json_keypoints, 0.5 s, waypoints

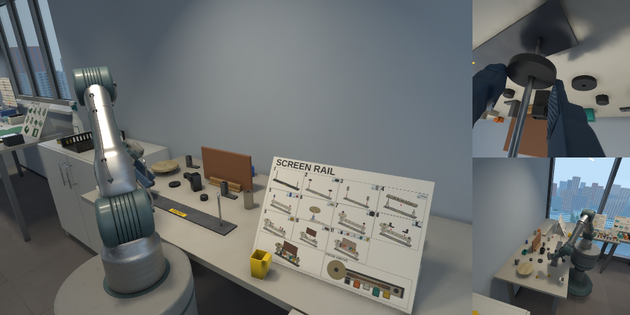R 279 499 83, 56 -27 -78, 51 86 7, 54. Base. Camera -128 -716 588, 55 77 -34, 80 -60 -7
{"arm": {"points": [211.7, 531.0, 177.2, 259.7, 467.1, 80.4, 297.6, 530.4, 85.7]}, "base": [0.0, 0.0, 0.000]}

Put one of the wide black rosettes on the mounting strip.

{"arm": {"points": [211.8, 530.8, 121.4, 262.2, 471.2, 24.7, 295.2, 526.3, 29.4]}, "base": [0.0, -0.2, 0.000]}
